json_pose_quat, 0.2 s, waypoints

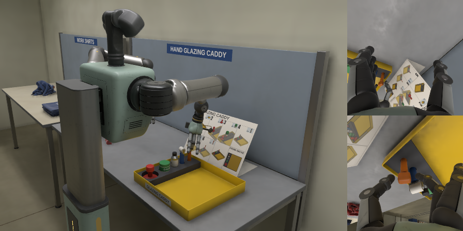R 523 68 126, -19 12 -98, -60 -80 2, 46, tips 0 -33 145, 23 100 131, 0 31 146, -23 98 133. L 487 349 238, 17 0 -98, 86 49 15, 126, tips 0 76 145, 23 -74 147, 0 -74 147, -23 -74 147. Base. Camera -500 -1022 772, 61 74 -30, 77 -63 1
{"right": {"position": [0.523, 0.068, 0.126], "rotation": [0.026, -0.943, 0.314, 0.108], "gripper": 0.046, "thumb": [0.000, -0.033, 0.145], "index": [0.023, 0.100, 0.131], "middle": [0.000, 0.031, 0.146], "ring": [-0.023, 0.098, 0.133]}, "left": {"position": [0.487, 0.349, 0.238], "rotation": [0.075, 0.501, 0.861, 0.044], "gripper": 0.126, "thumb": [0.000, 0.076, 0.145], "index": [0.023, -0.074, 0.147], "middle": [0.000, -0.074, 0.147], "ring": [-0.023, -0.074, 0.147]}, "base": [0.000, 0.000, 0.000]}

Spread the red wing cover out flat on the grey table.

{"right": {"position": [0.522, 0.068, 0.126], "rotation": [0.027, -0.943, 0.313, 0.108], "index": [0.023, 0.102, 0.129], "ring": [-0.023, 0.101, 0.130]}, "left": {"rotation": [0.075, 0.504, 0.860, 0.042]}}
